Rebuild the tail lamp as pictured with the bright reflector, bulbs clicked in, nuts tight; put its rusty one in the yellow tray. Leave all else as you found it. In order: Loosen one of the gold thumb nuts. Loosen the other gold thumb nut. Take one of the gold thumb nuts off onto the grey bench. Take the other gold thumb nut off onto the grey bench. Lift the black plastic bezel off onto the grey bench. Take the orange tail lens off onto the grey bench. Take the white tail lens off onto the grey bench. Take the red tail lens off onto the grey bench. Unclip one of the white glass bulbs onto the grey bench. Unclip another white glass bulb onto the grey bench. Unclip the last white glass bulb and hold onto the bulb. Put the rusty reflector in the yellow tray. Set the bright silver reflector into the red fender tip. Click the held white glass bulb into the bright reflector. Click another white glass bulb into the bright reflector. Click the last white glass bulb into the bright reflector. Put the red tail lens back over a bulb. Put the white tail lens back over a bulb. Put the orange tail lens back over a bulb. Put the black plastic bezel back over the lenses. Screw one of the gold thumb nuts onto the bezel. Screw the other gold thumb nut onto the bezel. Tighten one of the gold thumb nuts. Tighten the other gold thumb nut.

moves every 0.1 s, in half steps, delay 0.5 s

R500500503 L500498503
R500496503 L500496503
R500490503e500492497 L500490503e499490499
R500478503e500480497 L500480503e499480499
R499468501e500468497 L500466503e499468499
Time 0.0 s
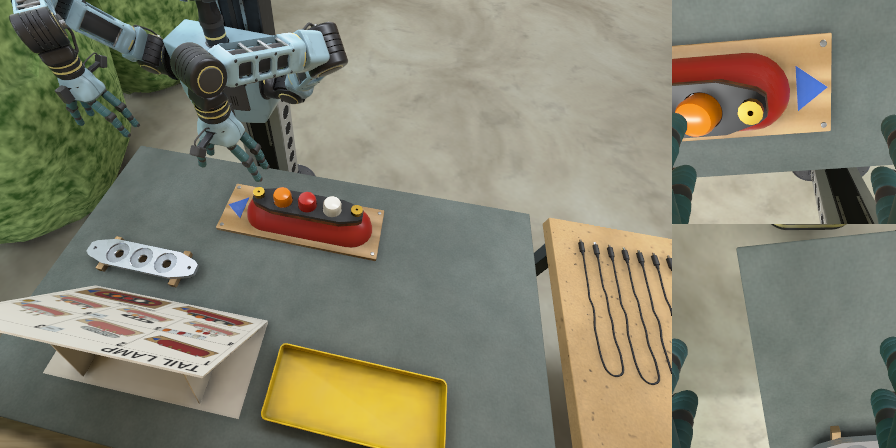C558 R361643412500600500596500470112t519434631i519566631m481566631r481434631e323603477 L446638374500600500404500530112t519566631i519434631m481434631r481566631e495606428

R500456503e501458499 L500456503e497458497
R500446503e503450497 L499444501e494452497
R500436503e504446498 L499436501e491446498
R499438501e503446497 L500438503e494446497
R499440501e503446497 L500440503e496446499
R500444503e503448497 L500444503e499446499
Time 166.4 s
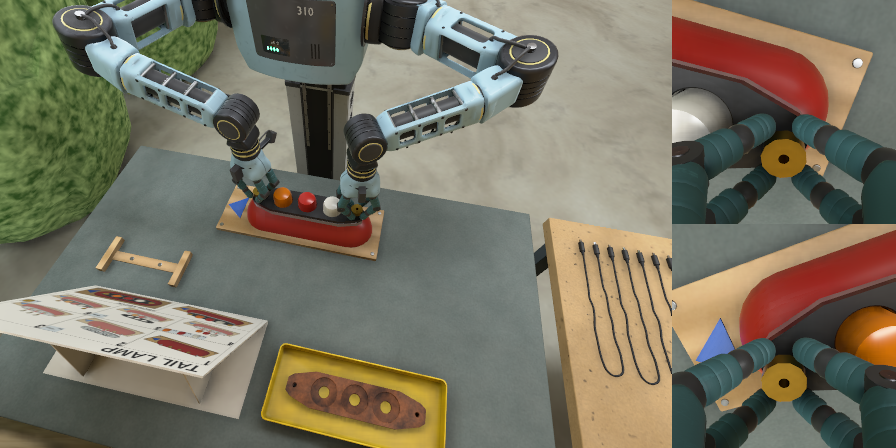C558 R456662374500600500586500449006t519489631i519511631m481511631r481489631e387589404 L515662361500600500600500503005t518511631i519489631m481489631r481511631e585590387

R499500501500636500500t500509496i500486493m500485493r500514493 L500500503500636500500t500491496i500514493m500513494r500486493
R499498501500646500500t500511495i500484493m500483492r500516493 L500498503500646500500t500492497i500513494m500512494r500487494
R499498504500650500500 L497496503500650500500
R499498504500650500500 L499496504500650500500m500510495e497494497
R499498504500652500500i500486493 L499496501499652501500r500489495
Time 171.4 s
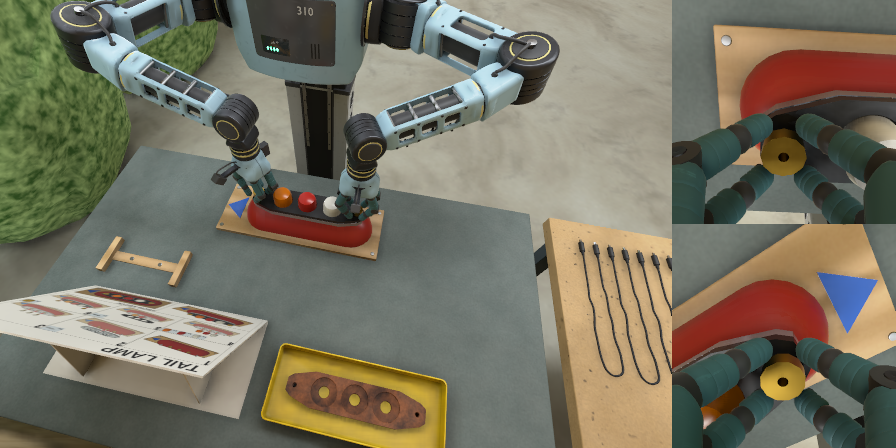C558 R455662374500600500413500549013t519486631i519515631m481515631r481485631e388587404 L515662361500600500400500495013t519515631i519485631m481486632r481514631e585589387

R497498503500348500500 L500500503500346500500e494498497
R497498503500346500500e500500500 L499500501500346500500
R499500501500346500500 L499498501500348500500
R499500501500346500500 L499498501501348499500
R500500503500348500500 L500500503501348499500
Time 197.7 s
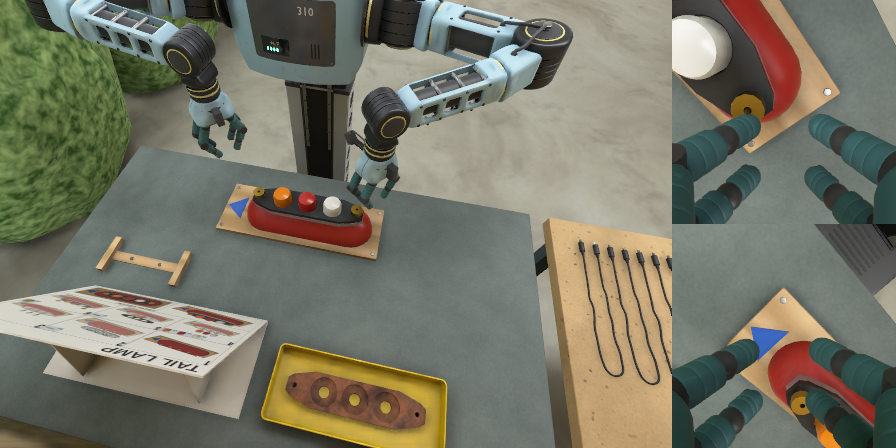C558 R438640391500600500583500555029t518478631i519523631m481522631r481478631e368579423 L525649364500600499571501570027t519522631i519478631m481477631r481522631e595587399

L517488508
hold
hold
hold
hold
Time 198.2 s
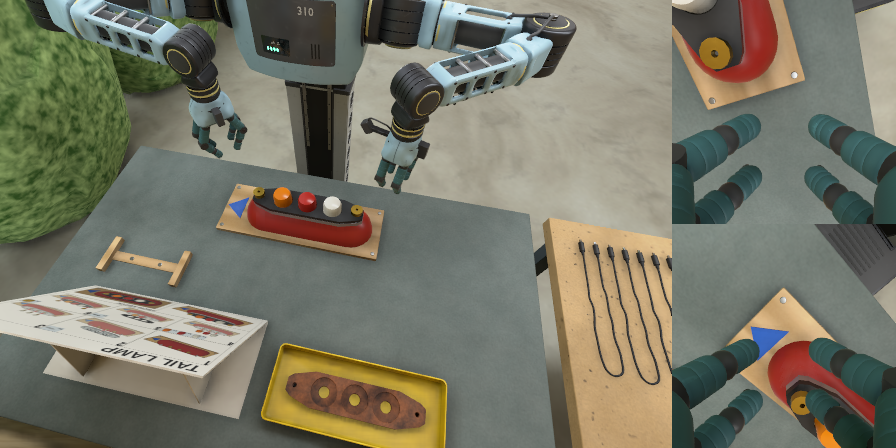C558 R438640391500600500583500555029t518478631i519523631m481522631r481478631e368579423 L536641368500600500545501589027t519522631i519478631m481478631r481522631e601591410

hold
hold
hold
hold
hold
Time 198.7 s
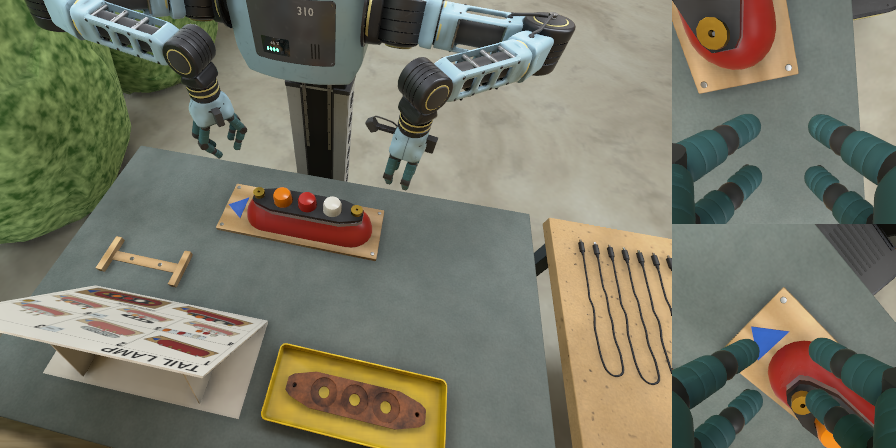C558 R438640391500600500583500555029t518478631i519523631m481522631r481478631e369579423 L538640368500600500541500591027t519522631i519478631m481478631r481522631e601591411

hold
hold
hold
hold
hold
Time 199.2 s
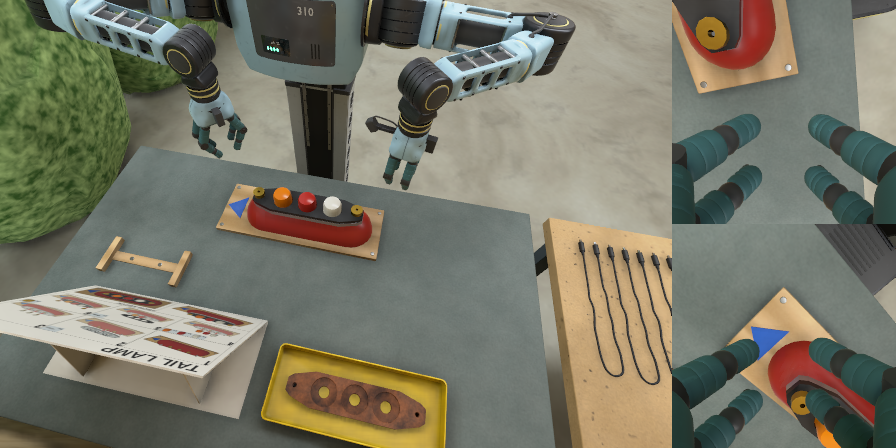C558 R438640391500600500583500555029t518478631i519523631m481522631r481478631e369579423 L538640369500600500541500591027t519522631i519478631m481478631r481522631e601591411

done
